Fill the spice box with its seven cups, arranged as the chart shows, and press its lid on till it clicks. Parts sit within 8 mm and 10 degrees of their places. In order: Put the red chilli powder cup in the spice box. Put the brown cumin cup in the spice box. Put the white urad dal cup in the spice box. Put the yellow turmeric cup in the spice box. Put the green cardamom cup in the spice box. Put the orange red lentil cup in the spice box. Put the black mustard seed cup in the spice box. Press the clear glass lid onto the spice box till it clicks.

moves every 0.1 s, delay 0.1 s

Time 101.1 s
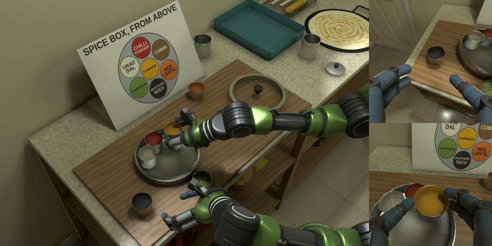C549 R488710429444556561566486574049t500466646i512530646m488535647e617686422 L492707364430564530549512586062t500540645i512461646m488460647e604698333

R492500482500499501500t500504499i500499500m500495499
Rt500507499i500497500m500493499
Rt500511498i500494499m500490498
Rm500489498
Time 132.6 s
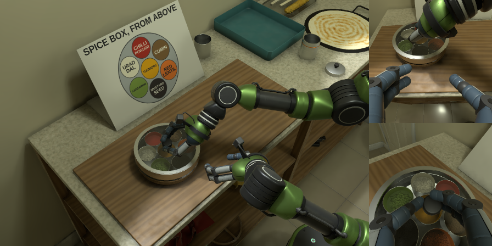C549 R483717423423563509495480598016t500481644i512507643m488522647e612684431 L522706396446564555577512562062t500540645i512462647m488460647e616698330

R503513501t500512496m500483494
R502516501t500510497i500500499m500484495
Rt500510497i500498499m500481494
Rt500516494i500497499m500482495
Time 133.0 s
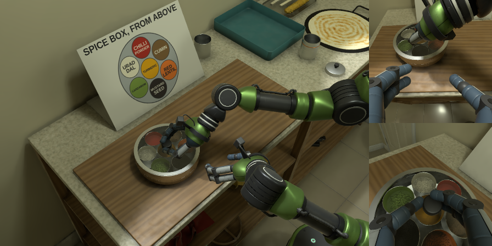C549 R483719423422562510495479598016t500482644i512508643m488522646e612683431 L522706396446564555577512562062t500540645i512462647m488460647e616698330

R503510502t500517492i500495498m500481494
R503506502t500517493m500480494
R503502502t500517493
R503498503t500518493i500494498m500479494
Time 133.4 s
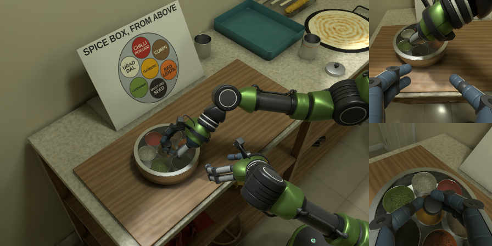C549 R483719423422562510496479598016t500483644i512509643m488523646e612683431 L522706396446564555577512562062t500540645i512462647m488460647e616698330

R503494502t500518492i500494497
R503491502
R502491502t500518493i500496498m500480494
Rt500516493i500498499m500481494
